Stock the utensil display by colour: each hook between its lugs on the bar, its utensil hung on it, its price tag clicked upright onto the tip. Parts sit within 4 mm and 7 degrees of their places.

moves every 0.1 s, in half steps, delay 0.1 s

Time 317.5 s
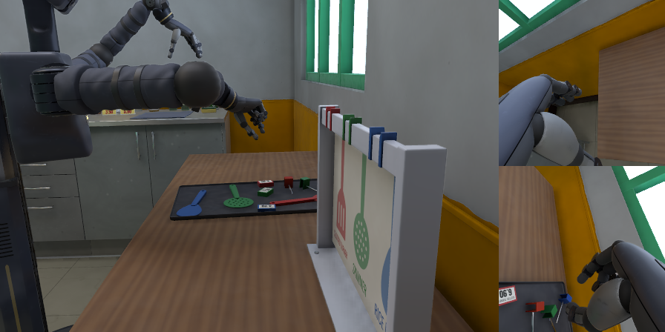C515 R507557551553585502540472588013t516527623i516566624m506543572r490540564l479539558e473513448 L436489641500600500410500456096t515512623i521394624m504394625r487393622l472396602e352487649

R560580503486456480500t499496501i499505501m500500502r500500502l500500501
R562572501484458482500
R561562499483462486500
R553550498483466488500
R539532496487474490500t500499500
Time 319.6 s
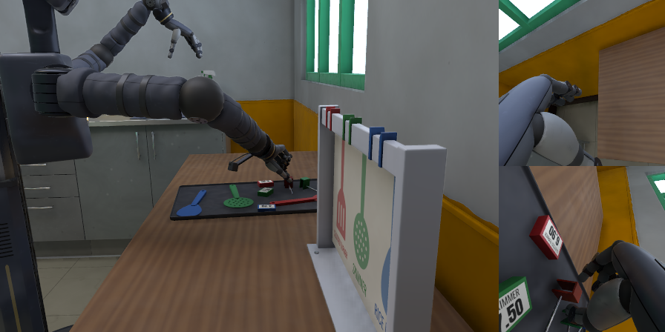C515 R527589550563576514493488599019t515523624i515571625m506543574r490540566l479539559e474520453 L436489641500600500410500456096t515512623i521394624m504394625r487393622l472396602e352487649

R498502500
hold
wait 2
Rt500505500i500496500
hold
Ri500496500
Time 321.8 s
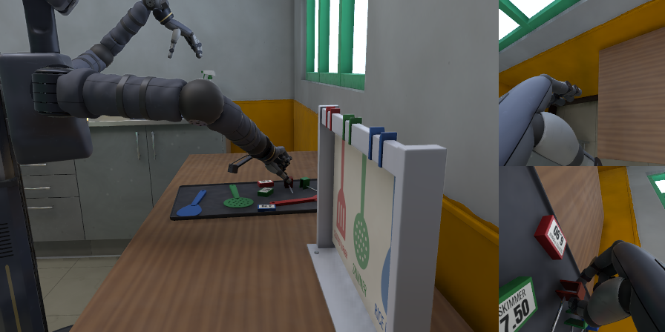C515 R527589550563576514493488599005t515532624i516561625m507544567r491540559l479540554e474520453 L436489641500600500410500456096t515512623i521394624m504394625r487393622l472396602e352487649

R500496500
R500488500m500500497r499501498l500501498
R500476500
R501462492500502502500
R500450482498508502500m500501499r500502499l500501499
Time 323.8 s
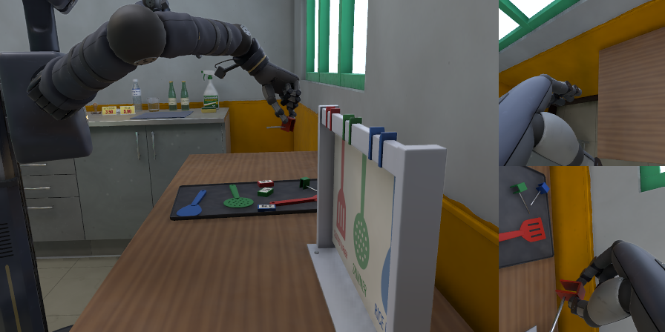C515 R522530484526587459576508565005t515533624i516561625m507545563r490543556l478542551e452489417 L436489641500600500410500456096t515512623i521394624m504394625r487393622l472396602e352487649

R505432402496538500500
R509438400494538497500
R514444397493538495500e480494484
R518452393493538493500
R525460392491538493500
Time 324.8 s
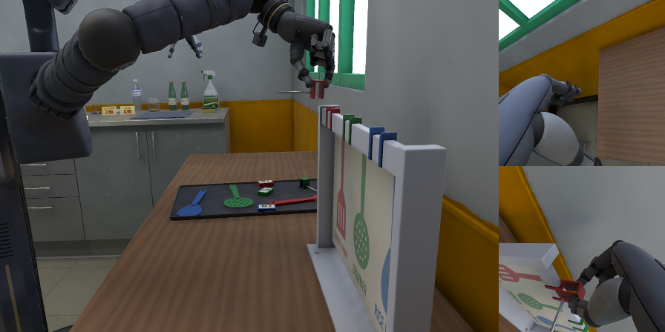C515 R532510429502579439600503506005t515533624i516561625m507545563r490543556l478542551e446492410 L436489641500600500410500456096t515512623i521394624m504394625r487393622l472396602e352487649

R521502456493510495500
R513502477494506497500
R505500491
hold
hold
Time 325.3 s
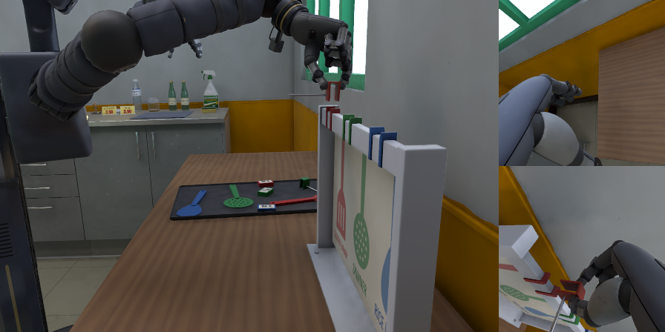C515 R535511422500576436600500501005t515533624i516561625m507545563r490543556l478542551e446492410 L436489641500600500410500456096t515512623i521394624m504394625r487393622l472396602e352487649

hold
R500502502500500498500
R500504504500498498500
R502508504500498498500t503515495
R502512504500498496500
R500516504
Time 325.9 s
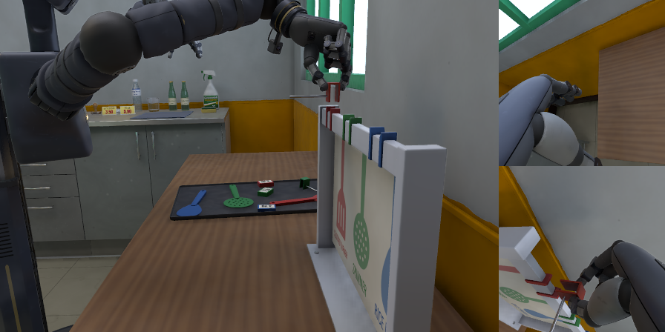C515 R536512423503577436600498502005t516533624i516561625m507545563r490543556l478542551e446493410 L436489641500600500410500456096t515512623i521394624m504394625r487393622l472396602e352487649

R500516502
R500518502
R500520500
R500522500
R500524500500500498500
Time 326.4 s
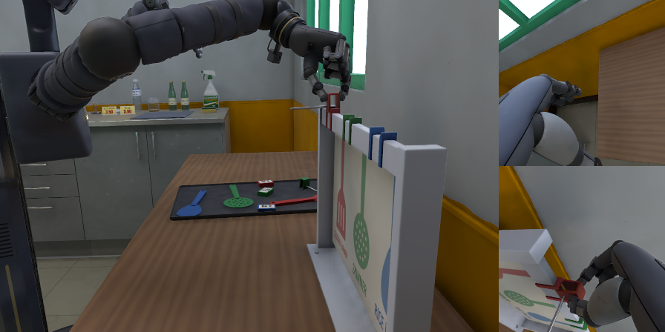C515 R536517423503576436600498502005t516533624i516561625m507545563r490543556l478542551e445496409 L436489641500600500410500456096t515512623i521394624m504394625r487393622l472396602e352487649

R500528500
R500526500500500498500
R500520502
R500512500500500498500
R500506500
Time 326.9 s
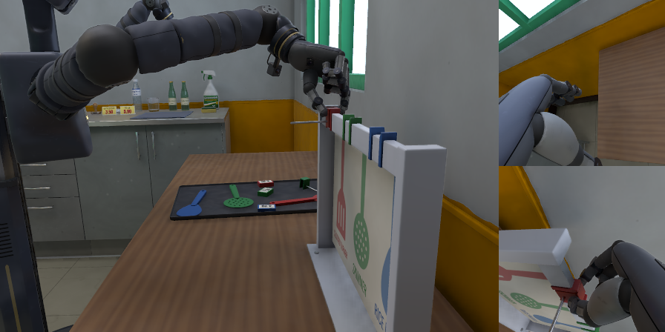C515 R536523423504576436600496502005t516533624i516561625m507545563r490543556l478542551e445498407 L436489641500600500410500456096t515512623i521394624m504394625r487393622l472396602e352487649

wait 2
Rt501511497i501489497
Rt500504499i500496499
Rt500499500i500501500
Rt500498500i500502500
Rt501497500i501503500
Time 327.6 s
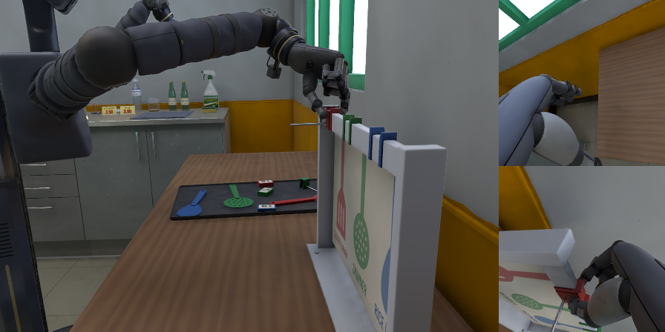C515 R536523423505576436600496502008t515531624i515563626m507545563r490543556l478542551e445498407 L436489641500600500410500456096t515512623i521394624m504394625r487393622l472396602e352487649

Rt501496500i500504500
Rt501493500i500507500m500499505r500500503l500498504
Rt500494500m500499506r500499504l500499503
Rm500500506r500498507l501498506
Rm499500506r500499504l501500503
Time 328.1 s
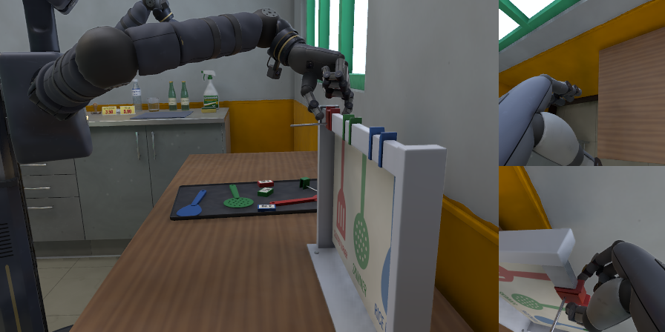C515 R536523423505576436600496502019t515523624i516571626m507544568r490541561l478540555e445498407 L436489641500600500410500456096t515512623i521394624m504394625r487393622l472396602e352487649

Rm499500505r500500503l500500503
Rm500499503r500500502l500500502
Ri499500500m500500502r500500502
Rr500500502
Rl500500501
R500494500r500499501
R500488500500500502500
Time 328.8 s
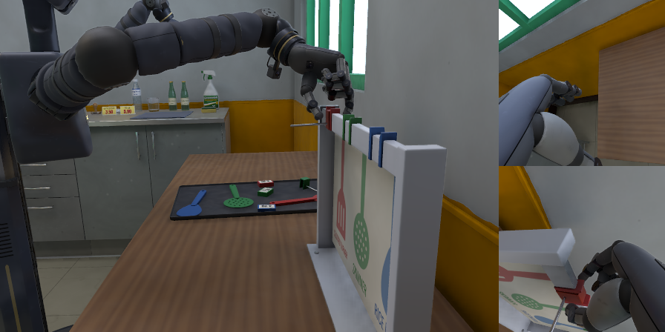C515 R536523423505576436600496502019t515523624i515571626m506543574r490541565l478540559e445498407 L436489641500600500410500456096t515512623i521394624m504394625r487393622l472396602e352487649

R500474502l501499501
R500462504502502504500
R498454514507508507500
R499454524515516512500
R498464536520526514500
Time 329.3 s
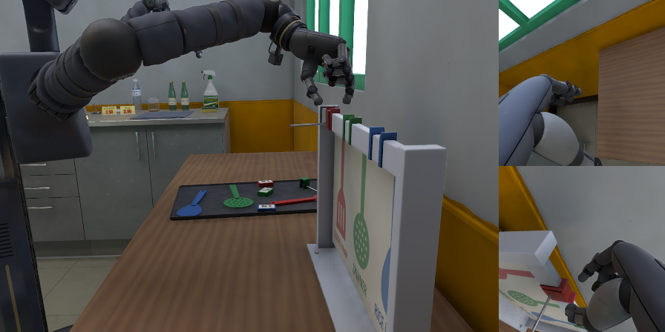C515 R535515425499579439600500498019t515523624i515571626m506543574r490540566l479539560e448492412 L436489640500600500410500456096t515512623i521394624m504394625r487393622l472396602e352487649

R497474546526532517500
R496484552530536518500
R494488554533538514500
R490492551533540510500
R488496551531542508500
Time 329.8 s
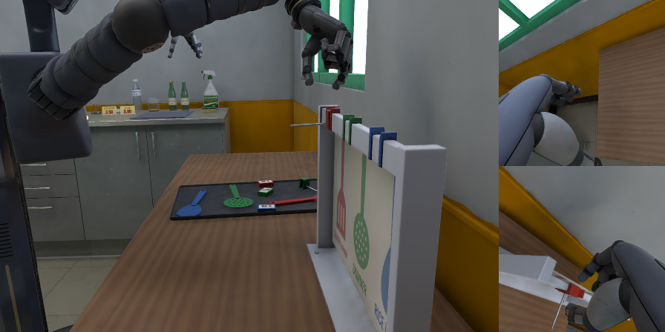C515 R533510439471590466594518470019t515523624i515571626m506543574r490540566l479539560e457483427 L436489641500600500410500456096t515512623i521394624m504394625r487393622l472396602e352487649

R486500551530542505500
R486502553530544501500
R484504552528546499500
R482508552525546497500
R480512552521546494500
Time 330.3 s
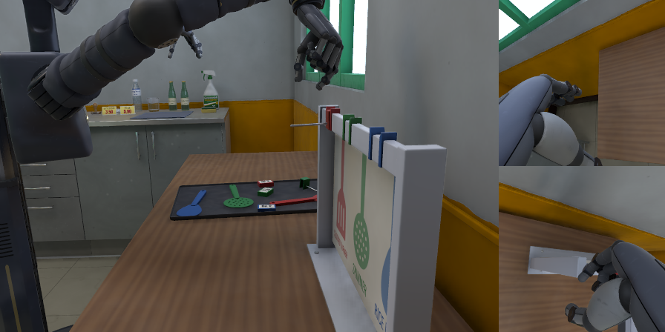C515 R529510455463593506574533442019t515523624i515571626m506543574r490540566l479539560e459482431 L436489641500600500410500456096t515512623i521394624m504394625r487393622l472396602e352487649

R480516552519548492500
R480518552517550492500
R480518552515550492500
R482520552511548491500
R482524552509548491500e498492502
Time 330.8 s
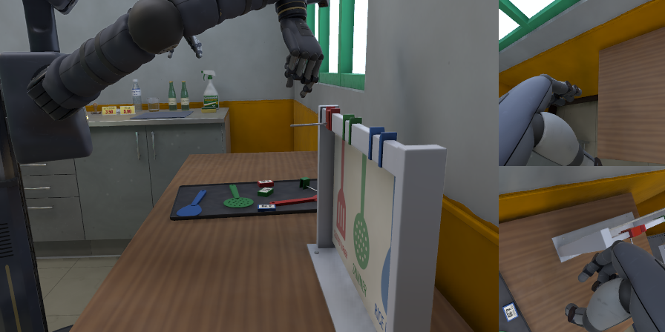C515 R524515470480592533546539420019t515523624i515571626m506543574r490540566l479539560e459485429 L436489641500600500410500456096t515512623i521394624m504394625r487393622l472396602e352487649

R482528554505550493500e501486510
R482526554503552494500e508490519
R484530554502552496500
R488534555500554498500
R490534555498554500500
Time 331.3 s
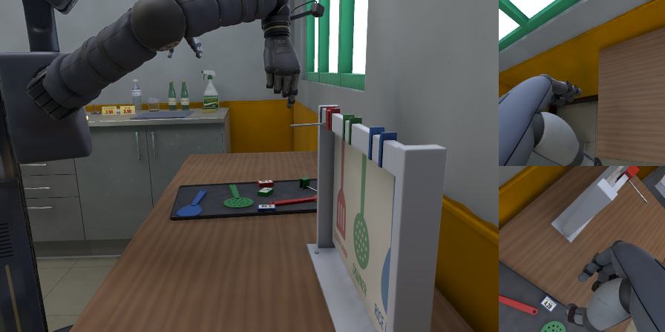C515 R520523485503591540507540409019t515523624i515571626m506543574r490540566l479539560e462483435 L436489641500600500410500456096t515512623i521394624m504394625r487393622l472396602e352487649

R490536555498554502500
R492536553500552504500
R494536552499552506500
R498538550499552508500
R500540550499552510500
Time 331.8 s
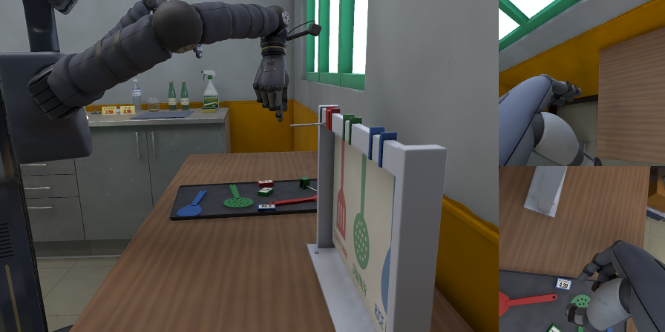C515 R519533501519593531457537417019t515523624i515571626m506543574r490540566l479539560e468485449 L436489641500600500410500456096t515512623i521394624m504394625r487393622l472396602e352487649

R502540551501552512500e519512563
R502540549502552514500
R505540547504552515500
R509540545506550515500
R511540544509550513500
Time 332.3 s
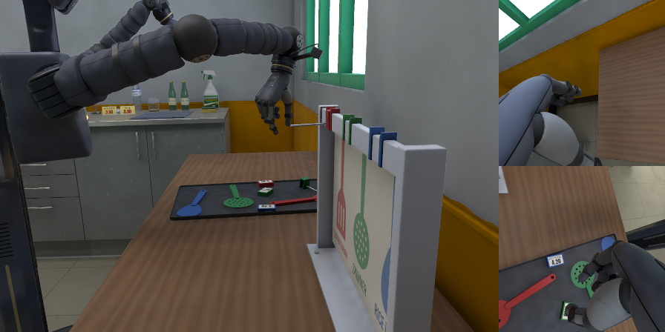C515 R520543512520595524423531445019t515523624i515571626m506543574r490540566l479539560e473491465 L436489641500600500410500456096t515512623i521394624m504394625r487393622l472396602e352487649

R511540542511550513500
R514540540515548514500
R516540540517548514500
R518540538517548514500
R516538534517544512500
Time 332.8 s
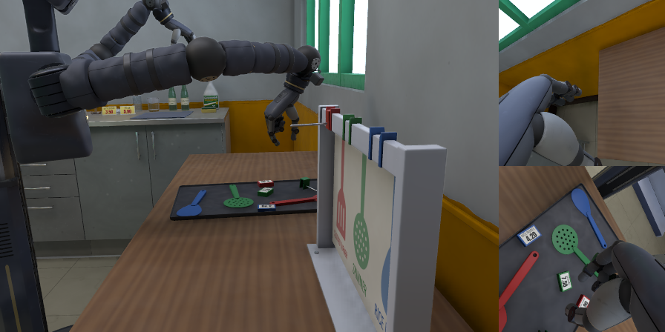C515 R524555525519595526402521493019t515523624i515571626m506543574r490540566l479539560e475502474 L436489641500600500410500456096t515512623i521394624m504394625r487393622l472396602e352487649

R512524521511528507500
hold
hold
hold
hold
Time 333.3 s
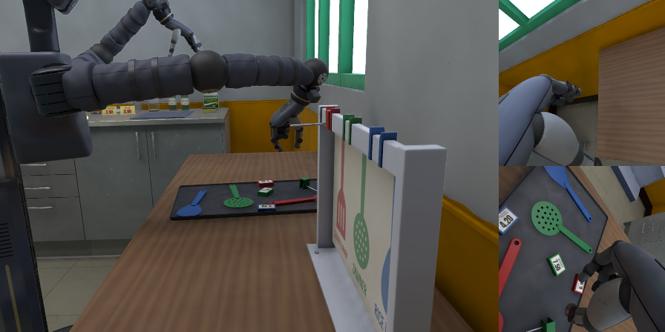C515 R525558527519594528402518507019t515523624i515571626m506543574r490540566l479539560e476505475 L436489641500600500410500456096t515512623i521394624m504394625r487393622l472396602e352487649

hold
R508518515510520503500
R517534530519540508500
R522542535523546509500
R524540535525546507500
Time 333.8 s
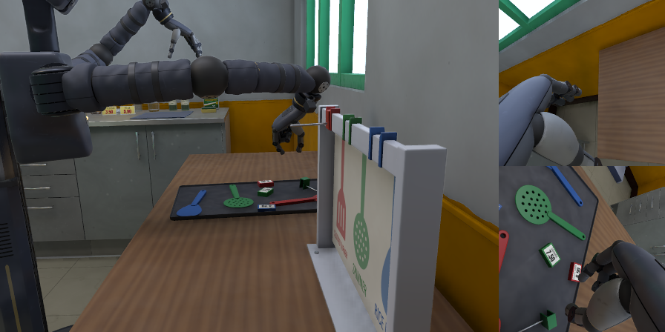C515 R528564533522592534405511530019t515523624i515571626m506543574r490540566l479539560e476510474 L436489641500600500410500456096t515512623i521394624m504394625r487393622l472396602e352487649

R524540533526546505500
R524538533528546503500
R524538533528546501500
R526538533528546499500
R525536529527542497500
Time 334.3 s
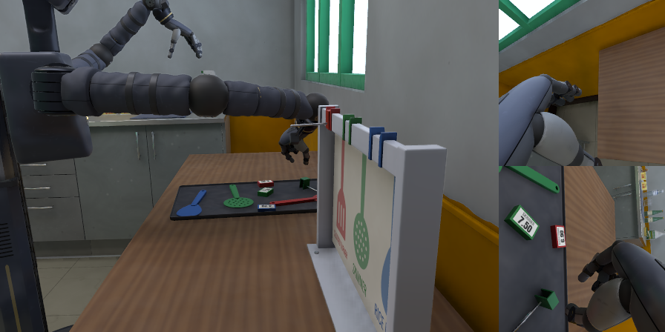C515 R537575543537582543429495570019t515523624i515571626m506543574r490540566l479539560e476520464 L436489641500600500410500456096t515512623i521394624m504394625r487393622l472396602e352487649

R521530525523534497500
R514520516517524496500e494518479
R509512511512516497500
hold
hold
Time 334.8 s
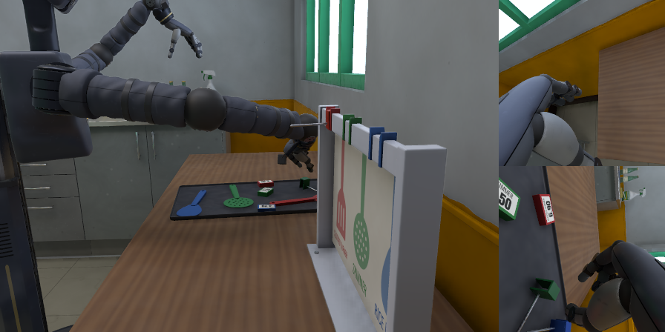C515 R540579546546576545441488580019t515523624i515571626m506543574r490540566l479539560e474525460 L436489641500600500410500456096t515512623i521394624m504394625r487393622l472396602e352487649

hold
hold
R500508500
R500516502
R498528502
R498536500
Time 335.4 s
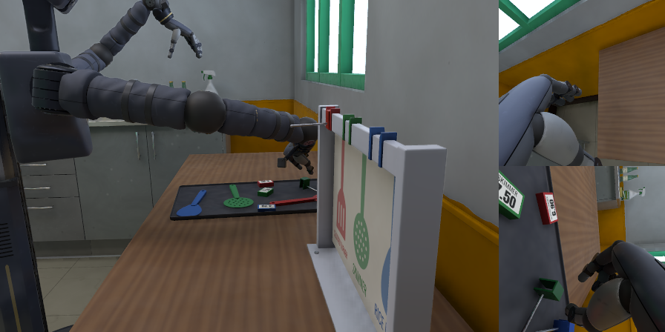C515 R540582547546576546441488580019t515523624i515571626m506543574r490540566l479539560e474527461 L436489641500600500410500456096t515512623i521394624m504394625r487393622l472396602e352487649

R500538500
R500532500
R500520500
R500510500
R500504500
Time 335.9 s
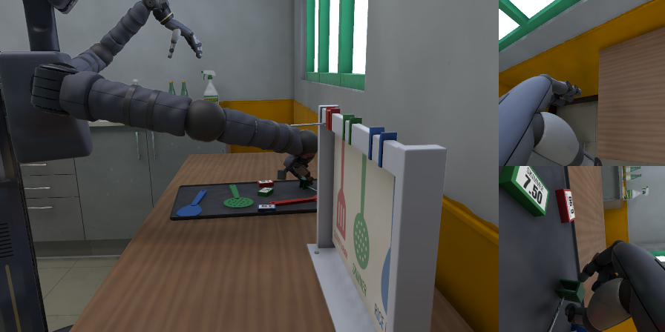C515 R540590547546576546441488580019t515523624i515571626m506543574r490540566l479539560e474531463 L436489641500600500410500456096t515512623i521394624m504394625r487393622l472396602e352487649

hold
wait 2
Rt500504501i500494500
hold
Rt499505500i500494500
Rt499506500i500494500
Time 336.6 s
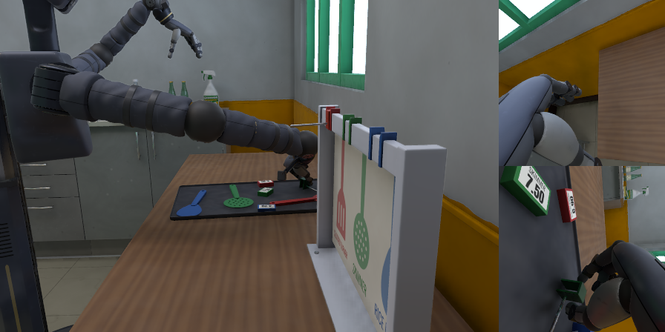C515 R540590547546576546441488580014t515526625i515567626m506543574r490540566l479539560e474531463 L436489641500600500410500456096t515512623i521394624m504394625r487393622l472396602e352487649

Rt500506500i501494500
Rt501505500i501493500
Rt500502499i500497499
Rt501507497i501492497m500500499r500500499l500500499
Rt501514495i502487495m500500497r500500497l500500497
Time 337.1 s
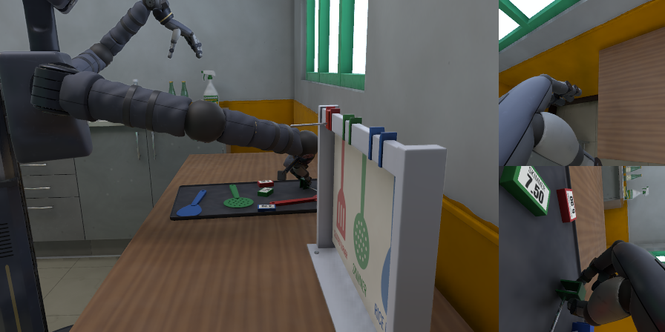C515 R540590547546576546441488580007t515530625i515561626m506544574r490540566l479539560e474531463 L436489641500600500410500456096t515512623i521394624m504394625r487393622l472396602e352487649

Rt502518495i503484495l501500497
Rt501517495m500500497r500500497
Rm500500497r500500497l501501497
Ri502484494m500500497r500500497
Rt502515495m500500497r500500497l500500498
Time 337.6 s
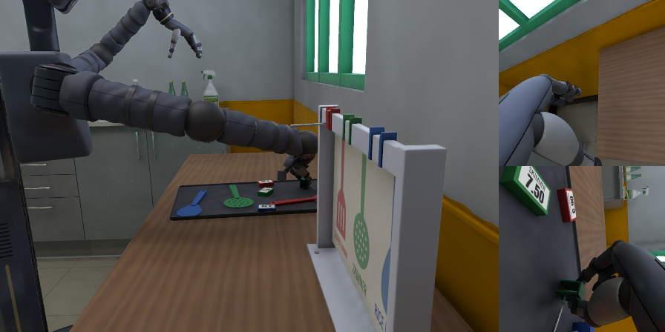C515 R540590547546576546441488580005t514532624i517561626m506544569r490540561l479539555e474531463 L436489641500600500410500456096t515512623i521394624m504394625r487393622l472396602e352487649

Rm500500497r500500497l500500498
R498498500
R498494500m500500497r500501498l500501498
R500486500
R502474498
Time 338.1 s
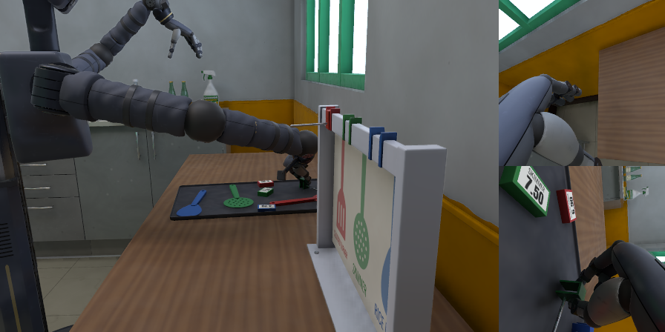C515 R539589547546576546441488580005t515532624i517560626m506544565r491540558l479540552e474530462 L436489641500600500410500456096t515512623i521394624m504394625r487393622l472396602e352487649

R498460496502502498500t503516495m500501498r499501499l500501499
R495450493504508496500
R493446487509516495500
R490448479513524493500r500502499
R485450472515532490500
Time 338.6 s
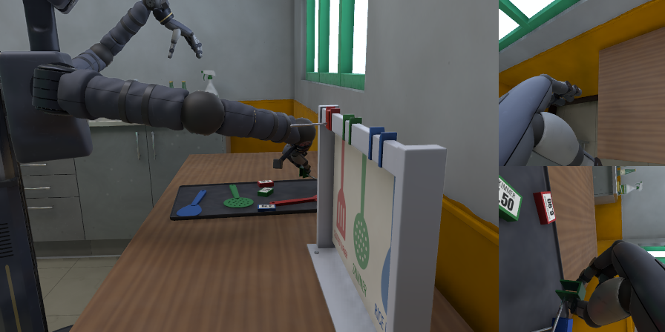C515 R539577545552573545448486584006t515532624i517560626m506545563r490541557l478541551e473524450 L436489641500600500410500456096t515512623i521394624m504394625r487393622l472396602e352487649

R480452465518536488500
R476452461518538486500
R475452457518538486500
R471450454516538486500
R470450448514540485500e473426455
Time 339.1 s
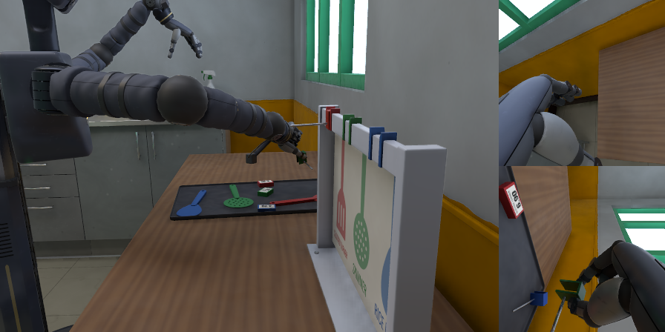C515 R533562533575558531479475595006t515532624i517560626m506545563r490543556l478541551e466512430 L436489641500600500410500456096t515512623i521394624m504394625r487393622l472396602e352487649

R471448438514542483500
R468450428510544483500e460482443
R465446419508546485500e457508441
R466446412506548485500e454520442
R466444408504550484500
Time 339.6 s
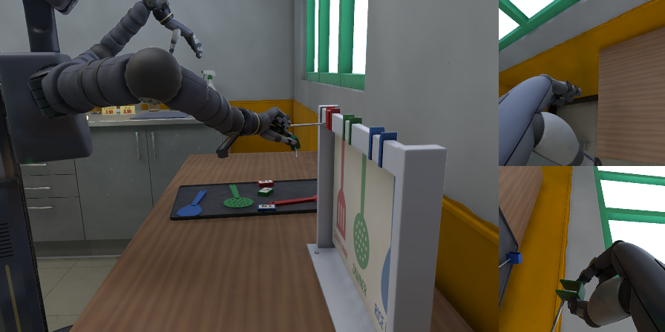C515 R526549514589545505511467594006t515532624i517560626m506545563r490543556l478541551e455507415 L436489641500600500410500456096t515512623i521394624m504394625r487393622l472396602e352487649

R469444406502548486500
R471442402501546490500
R476446397501546492500
R480448395499546494500
R486450394496544496500
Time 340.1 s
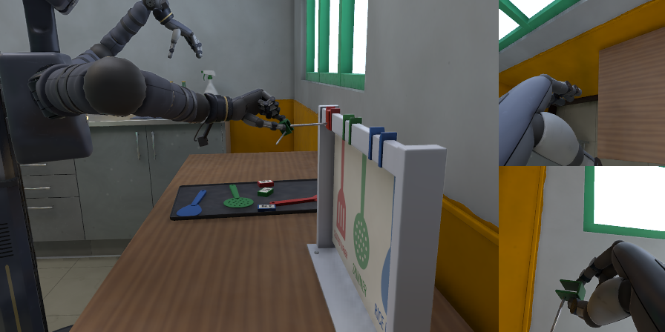C515 R518535486587537467546463581006t515532624i517560626m506545563r490543556l478541551e443511404 L436489641500600500410500456096t515512623i521394624m504394625r487393622l472396602e352487649

R490452392496542500500
R495452389498540504500
R499454387499540506500
R505460386499538510500
R511464385501536512500
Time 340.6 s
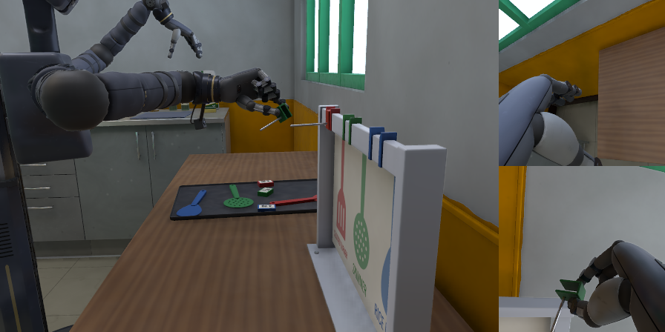C515 R515523455568538437573467559006t515532624i517560626m506545563r490543556l478541551e431515397 L436489641500600500410500456096t515512623i521394624m504394625r487393622l472396602e352487649

R518464383504536515500
R525468384508536519500
R531472385510532521500
R537474386514530522500
R543476386517530524500
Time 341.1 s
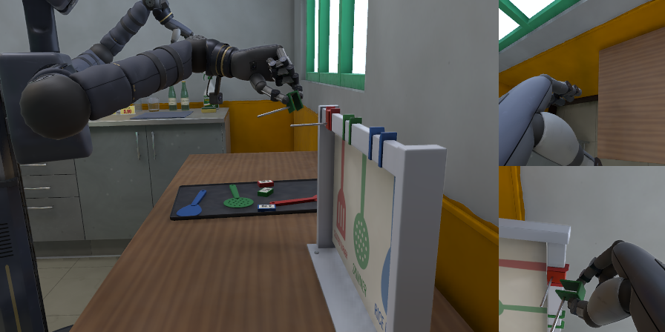C515 R521514420535554423594480528006t515532624i517560626m506545563r490543556l478541551e428515395 L436489641500600500410500456096t515512623i521394624m504394625r487393622l472396602e352487649

R551480393519528524500
R554484400522524523500
R553488409522520519500
R547490425520516514500e537464524 Le502500500
R536494446517512510500
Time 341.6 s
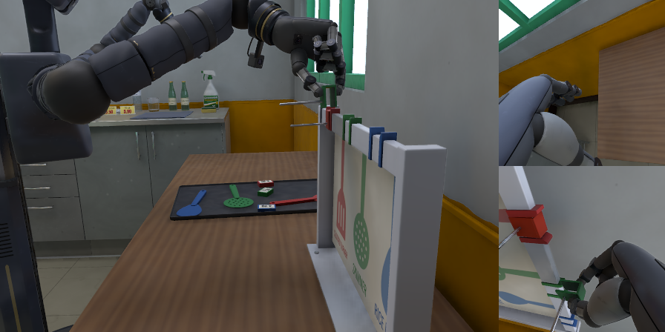C515 R532512397508572431600496507006t515532624i517560626m506545563r490543556l478541551e438508401 L436489641500600500410500456096t515512623i521394624m504394625r487393622l472396602e352487649

R524492467511508505500
R514498483504504502500
hold
hold
hold
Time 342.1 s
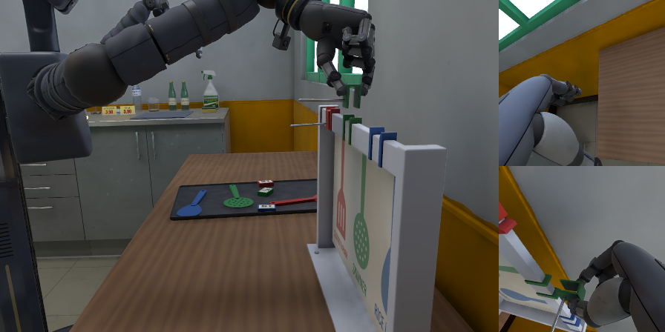C515 R536511390501577436600500501006t515532624i517560626m506545563r490543556l478541551e441505403 L436489641500600500410500456096t515512623i521394624m504394625r487393622l472396602e352487649

R500502500500500498500
R500506500500498496500
R500512500
R498516498500498496500
R498520498
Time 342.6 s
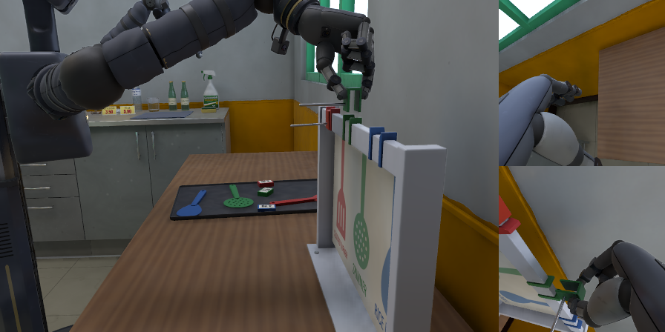C515 R536513390504577436600497502006t515532624i517560626m506545563r490543556l478541551e439506402 L436489641500600500410500456096t515512623i521394624m504394625r487393622l472396602e352487649

R500522500
R500524500t503516495l500501500
R500524500500500498500
R500528500
R500530500498500498500
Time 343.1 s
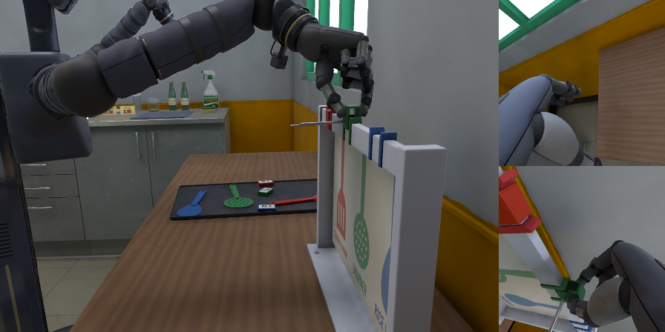C515 R536520390505577436600496503006t516531624i517560626m506545563r490543556l478542551e437509401 L436489641500600500410500456096t515512623i521394624m504394625r487393622l472396602e352487649

R498524500
R498514500
R500506500
hold
hold
hold
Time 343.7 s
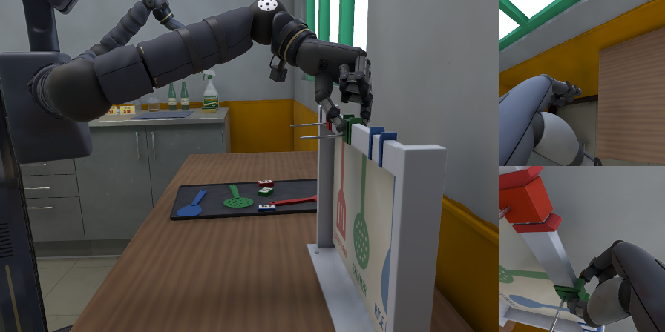C515 R536524390505576435600495503006t516532624i516560626m506545563r490543556l478542551e436510400 L436489641500600500410500456096t515512623i521394624m504394625r487393622l472396602e352487649

Rt501508498i500492498
Rt501500500i500500501
Rt500498500i500501500
Rt500497500i500502499
Rt500496500i500503499
Rt500493500i500509500m500500502r500499502l500499501
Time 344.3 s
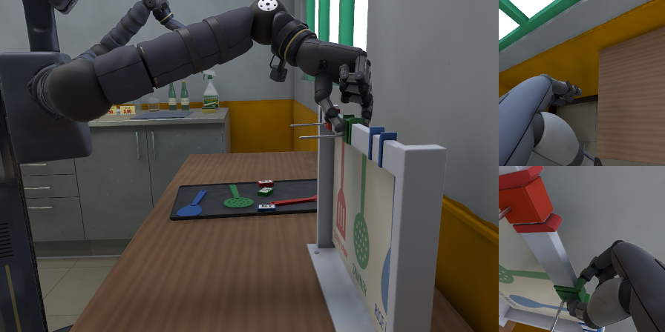C515 R536524390505576435600495503012t516527624i516564625m506545563r490543556l478542551e436510400 L436489641500600500410500456096t515512623i521394624m504394625r487393622l472396602e352487649

Rm500497504r500497503l501498505
Ri499505500m500500506r500498506l500499503
Rm500500506r500499504l501499505
Rm500500506l501499504
Rm500499505r500500502
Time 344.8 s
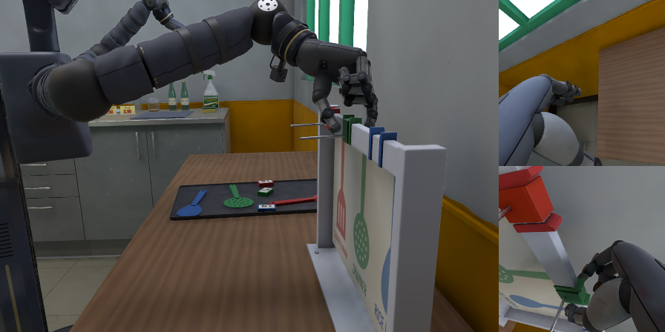C515 R536524390505576435600495503020t515522624i515571626m506544571r490540562l479540557e436510400 L436489641500600500410500456096t515512623i521394624m504394625r487393622l472396602e352487649

Rm500500502r500500502l500500502
Rm500500502r500500502
Rr500500502l500500501
R500498502r500500502
R500494502
R500482502r500500501
R500468504500500502500
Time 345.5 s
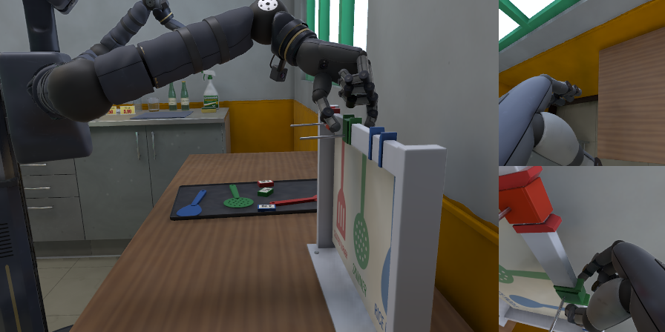C515 R536523390505576435600495503020t515522624i515571626m506543574r490540566l479539559e436510400 L436489641500600500410500456096t515512623i521394624m504394625r487393622l472396602e352487649

R502458516
R506452537500500502500
R509456563
R512464588
R514476606500498502500e536462534
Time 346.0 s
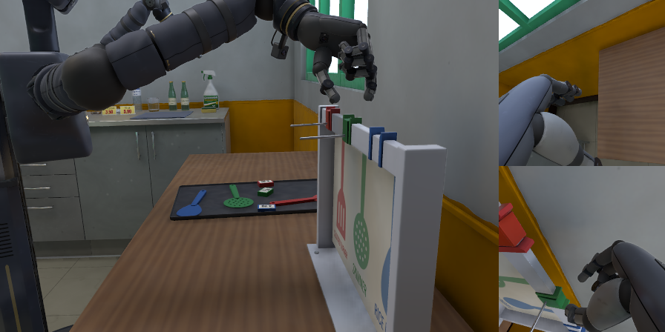C515 R537512400504576435600496503020t515522624i515571626m506543574r490540566l479539559e443504405 L436489641500600500410500456096t515512623i521394624m504394625r487393622l472396602e352487649

R515484616500496502500
R516490619500494500500
R518500619500492500500
R518508619500490500500
R518514619500490500500
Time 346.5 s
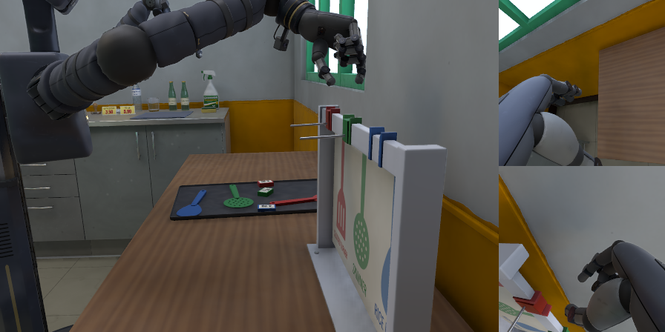C515 R542509431507576435600497508020t515522624i515571626m506543574r490540566l479539559e454496417 L436489641500600500410500456096t515512623i521394624m504394625r487393622l472396602e352487649

R517522617500488500500e536484551
R517530615500484498500e533488548
R519538613502482498500e531494548
R520544609502480498500e529498548
R518550605502478498500
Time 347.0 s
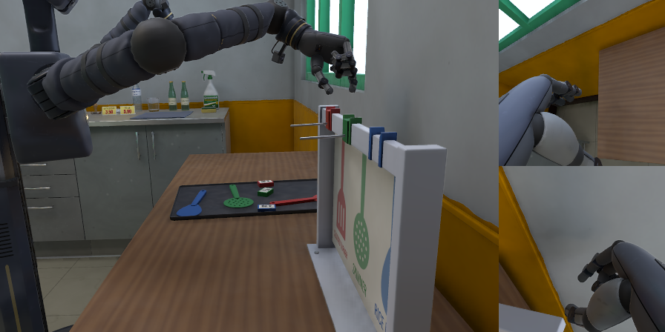C515 R547517463517576437598496521020t515522624i515571626m506543574r490540566l479539559e463493430 L436489641500600500410500456096t515512623i521394624m504394625r487393622l472396602e352487649

R518556603502476498500
R517562601502476498500
R517566597502476498500
R517570595502474498500
R515572592502472496500e519524541
